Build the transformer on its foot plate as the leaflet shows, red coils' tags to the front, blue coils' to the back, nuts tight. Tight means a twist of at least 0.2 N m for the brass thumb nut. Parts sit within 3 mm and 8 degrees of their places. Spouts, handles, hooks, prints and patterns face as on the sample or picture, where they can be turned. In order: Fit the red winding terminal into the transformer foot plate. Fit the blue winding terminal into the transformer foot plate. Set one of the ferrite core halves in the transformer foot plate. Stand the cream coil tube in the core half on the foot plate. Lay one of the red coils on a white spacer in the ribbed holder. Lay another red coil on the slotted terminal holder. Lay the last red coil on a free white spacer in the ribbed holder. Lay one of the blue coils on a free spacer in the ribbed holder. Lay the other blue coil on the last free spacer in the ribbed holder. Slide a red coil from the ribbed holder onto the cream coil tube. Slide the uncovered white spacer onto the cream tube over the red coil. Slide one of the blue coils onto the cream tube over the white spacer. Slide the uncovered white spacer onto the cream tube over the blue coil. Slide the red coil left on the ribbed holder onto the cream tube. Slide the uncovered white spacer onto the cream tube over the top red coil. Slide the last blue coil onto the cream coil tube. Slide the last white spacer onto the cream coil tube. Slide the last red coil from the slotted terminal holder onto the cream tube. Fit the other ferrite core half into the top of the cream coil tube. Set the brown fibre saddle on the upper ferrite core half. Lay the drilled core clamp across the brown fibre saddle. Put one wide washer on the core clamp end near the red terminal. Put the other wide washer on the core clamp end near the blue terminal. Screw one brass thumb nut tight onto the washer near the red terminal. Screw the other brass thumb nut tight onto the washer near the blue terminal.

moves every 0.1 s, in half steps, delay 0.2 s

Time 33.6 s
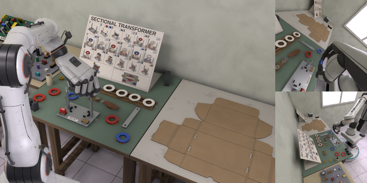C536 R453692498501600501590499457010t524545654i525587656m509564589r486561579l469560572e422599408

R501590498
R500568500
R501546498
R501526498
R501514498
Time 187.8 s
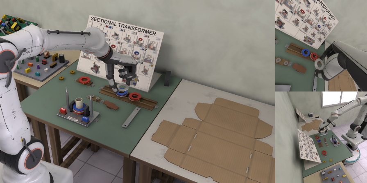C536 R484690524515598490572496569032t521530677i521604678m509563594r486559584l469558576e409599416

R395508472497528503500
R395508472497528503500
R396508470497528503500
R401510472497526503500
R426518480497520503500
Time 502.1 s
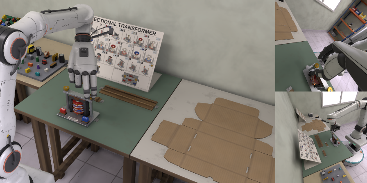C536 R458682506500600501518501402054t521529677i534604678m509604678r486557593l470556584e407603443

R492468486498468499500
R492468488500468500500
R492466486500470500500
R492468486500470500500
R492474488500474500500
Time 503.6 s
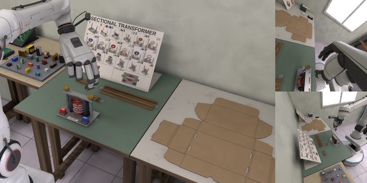C536 R454669501501600501560500420056t521528677i534605678m509605678r486557593l470556584e398599425

hold
hold
hold
hold
hold
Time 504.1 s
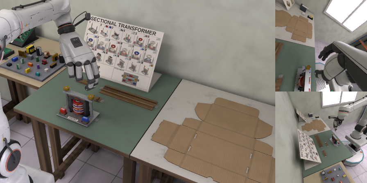C536 R454669501501600501560500420056t521528677i534605678m509605678r486557593l470556584e398599425

done
